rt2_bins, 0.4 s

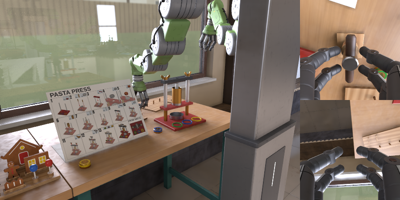R 535 -513 384, 24 -3 -97, 9 100 0, 22, tips 18 -19 146, 18 19 147, -18 19 147, -18 -19 147. L 608 -8 85, 0 0 -100, 97 23 0, 31, tips 19 23 147, 18 -24 147, -18 -23 146, -18 24 147. Base. Camera -466 766 509, 75 -60 -28, -63 -78 -2

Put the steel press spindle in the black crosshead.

0 128 128 128 128 128 128 209 128 128 128 128 128 128 128 128 128 128 128 128 128 128 128 128 128 128 216 128 123 128 128 133 128 128 131 128 128 124 128 128 128 128
